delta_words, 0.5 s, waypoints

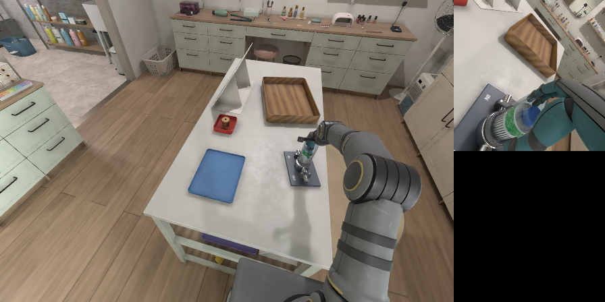R 343 615 565, 0 100 -4, 27 4 96, 66, tips 13 0 104, 18 79 105, 4 78 105. Base. Head 16 48. Camera 1555, 0 74 67, 100 0 0

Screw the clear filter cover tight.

R right 4 up 10 away 2 tipaway 2 ccw 58 tipleft 1 close 4t500502500i500498500m500498500 B500500500
